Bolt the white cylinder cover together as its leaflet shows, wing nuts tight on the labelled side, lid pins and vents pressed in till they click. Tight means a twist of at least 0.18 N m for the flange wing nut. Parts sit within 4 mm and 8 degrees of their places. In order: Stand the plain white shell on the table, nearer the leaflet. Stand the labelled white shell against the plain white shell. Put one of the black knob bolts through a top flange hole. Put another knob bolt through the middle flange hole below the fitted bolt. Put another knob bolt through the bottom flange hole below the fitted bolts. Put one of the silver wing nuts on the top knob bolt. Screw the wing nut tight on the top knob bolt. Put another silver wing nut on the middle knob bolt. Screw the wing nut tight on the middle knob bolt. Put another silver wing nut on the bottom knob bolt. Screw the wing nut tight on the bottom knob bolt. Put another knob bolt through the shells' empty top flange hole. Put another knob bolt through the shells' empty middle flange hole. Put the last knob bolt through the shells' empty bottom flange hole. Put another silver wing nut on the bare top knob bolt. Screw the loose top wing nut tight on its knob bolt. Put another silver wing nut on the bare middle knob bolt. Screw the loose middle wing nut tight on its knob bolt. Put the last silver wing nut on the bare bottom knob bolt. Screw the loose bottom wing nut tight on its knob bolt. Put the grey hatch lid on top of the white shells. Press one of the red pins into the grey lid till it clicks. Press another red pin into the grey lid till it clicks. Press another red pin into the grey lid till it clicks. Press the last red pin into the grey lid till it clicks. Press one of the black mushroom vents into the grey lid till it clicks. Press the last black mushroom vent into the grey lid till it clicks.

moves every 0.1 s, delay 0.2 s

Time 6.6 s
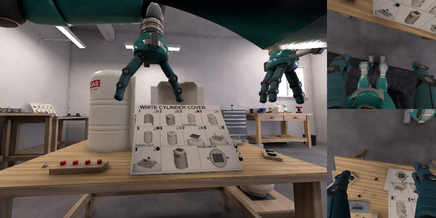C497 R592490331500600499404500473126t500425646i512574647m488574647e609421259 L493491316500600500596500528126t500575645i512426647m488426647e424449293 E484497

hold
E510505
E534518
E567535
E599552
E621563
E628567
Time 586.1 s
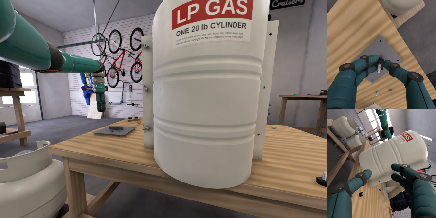C507 R610509260416500555520407530040t500471646i512528647m488528646e627471170 L408523406500600500445500583011t500513645i512486646m488484646e412474334 E534507

B498461540
B499460542
B499459542
B498459541
B498460541
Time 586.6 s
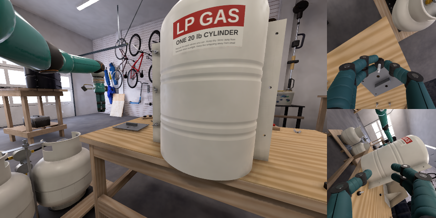C507 R610509260416500555520407530040t500471646i512528647m488528646e627471170 L408523406500600500444500583011t500513645i512486646m488484646e412474334 E534507

B498460541
B498460541
B498461540
B499461540
B499462539
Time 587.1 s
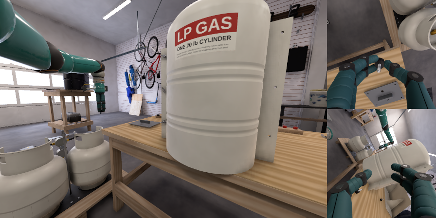C507 R610509260416500555520407530040t500471646i512528647m488528646e627471170 L408523406500600500445500583011t500513645i512486646m488484646e412474334 E534507

Lt500482492i500516493 B498462539
B498463538
B498464537
B498465536
B498465536
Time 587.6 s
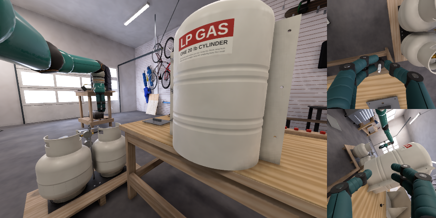C507 R610509260416500555520407530040t500471646i512528647m488528646e628471171 L408523406500600500445500583011t500513645i512486646m488484646e412474334 E534507

B499466535
B499468533
B498469532
B498470531
B498470530
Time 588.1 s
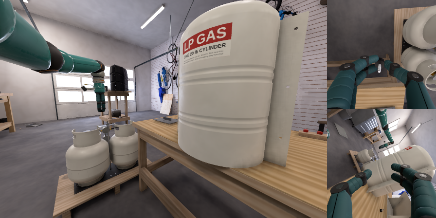C507 R610509260416500555520407530040t500471646i512528647m488528646e628471171 L408523406500600500445500583011t500513645i512486646m488484646e412474333 E534507

B499472528
B499474527
B499475526
B498476524
B498478522
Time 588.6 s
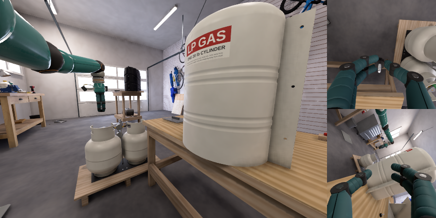C507 R610509260416500555520407530040t500471646i512528647m488528646e628471171 L408523406500600500445500583011t500513645i512486646m488484646e412474333 E534507

B499480521
B499481519
B499483518
B499485516
B499486514
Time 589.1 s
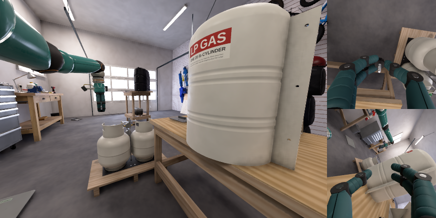C507 R610509260416500555520407530040t500471646i512528647m488528646e629471171 L408523406500600500445500583011t500513645i512486646m488484646e412474332 E534507

B499487512
B499489511
B499491510
B500494507
B500495505
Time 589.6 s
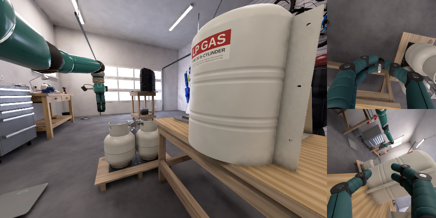C507 R610509260416500555520407530040t500471646i512528647m488528646e629471171 L408523406500600500444500583011t500513645i512486646m488484646e412474332 E534507

B500497503
hold
hold
hold
hold
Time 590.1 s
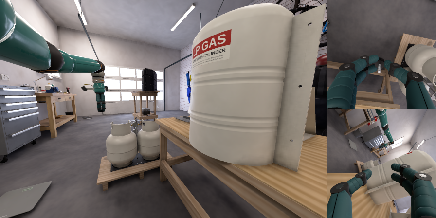C507 R610509260416500555520407530040t500471646i512528647m488528646e630471171 L408523406500600500444500583011t500513645i512486646m488484646e412474331 E534507

hold
E495499
E474494
E443488
E413481
E397477
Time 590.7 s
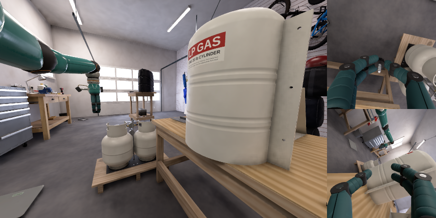C506 R608510267413500550518407531040t500471646i512528647m488528646e633471179 L398524400500600500440500580011t500513645i512486646m488484646e406475326 E531507

E401478
E425483
hold
hold
hold
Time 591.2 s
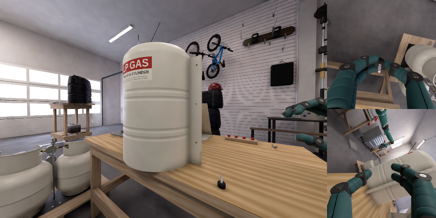C500 R576512313400500504502407536040t500471646i512528647m488528646e639474246 L328526333500600500410500543011t500513645i512486646m488484646e370477271 E503500

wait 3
Lm500519492
R500501503499501501500 L503500500499500500500
R501503508498503502500 L509501501497499498500
R503505516496506504500 L518501502495498497500
R505509527493510507500 L530502503493497495500
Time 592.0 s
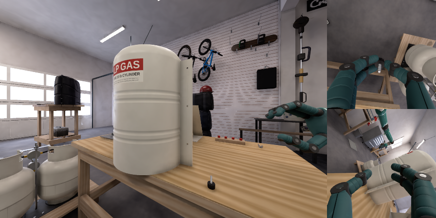C500 R573513316400499501501407537040t500471646i512528647m488528646e638474252 L325527326500600500408500539011t500513645i512486646m488484646e368478266 E501500

R506512537491514510500 L541502502492496494500
R507515545488517512500 L550501503492496493500
R507515547487518512500 L556501502494495492500t500480491i500517493m500520491e497501493
R506513542488516511500 L559500501498495492500t500477489i500519491m500523489e493495486
R505510533490512509500 L559498500501495493500t500474487i500521490m500525488
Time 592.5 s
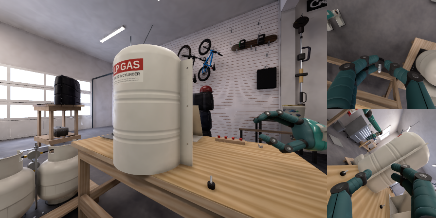C500 R575517333403486522523415548040t500471646i512528647m488528646e636486256 L343527328509599487406513533011t500513645i512486646m488484646e369480268 E501500

R503506523493508506500 L559498499503495493500t500473485i500522489m500525487
R502503513496505503500 L558497499505495494500
R501501505 L559496499507495495500
L559496499508496495500
L558496499509496495500
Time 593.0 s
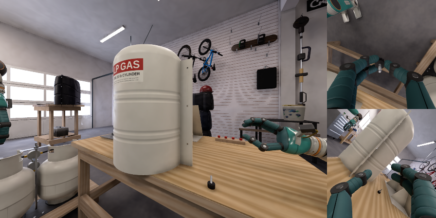C500 R578522349412479543544428554040t500471646i512528647m488528646e633495261 L375527328521597491406522525010t500513645i512487645m488485646e365477259 E501500

L559496500510497496500
L559496500510498496500
L558496500511498496500
L558495500512498497500
L559495500512499497500
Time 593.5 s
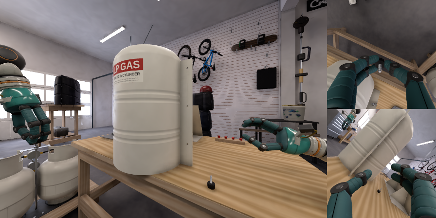C500 R578522350413479544544428554040t500471646i512528647m488528646e633495261 L408525328526596509406524522010t500513645i512487645m488485646e363474254 E501500

L559496500513499497500
L558496501513500497500
L558496501512501498500
L558496502512501498500
L558496502513501498500
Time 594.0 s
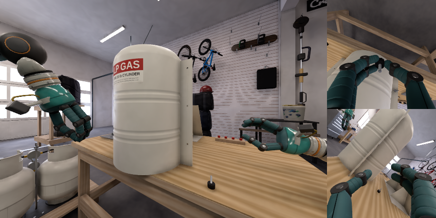C500 R578522350413479544544428554040t500471646i512528647m488528646e633495261 L440523329529590531406522526010t500513645i512487645m488485646e366483263 E501500

L558497502513502498500
L557497503513503499500
L556497505513503499500
L557497505513504498500
L557497506512505498500
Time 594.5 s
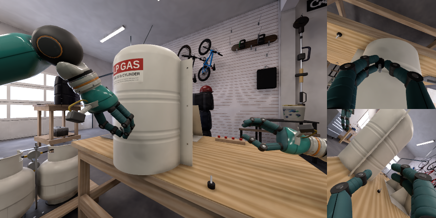C500 R578522350413479544544428554040t500471646i512528647m488528646e633495260 L472521331532580551407516534010t500513645i512487645m488485646e384498286 E501500

L557497507512506499500
L556497508512506499500
L556498509512507498500
L556498510511508498500
L556498512510510498500
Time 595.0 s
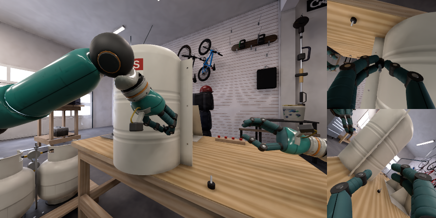C500 R578522350413479544544428554040t500471646i512528647m488528646e633495260 L504519335539566564411509545010t500513645i512487645m488485646e411507302 E501500

L555499514509511498500
L554499516509512497500
L553499518508513496500
L553500520507515495500
L548500520505515495500
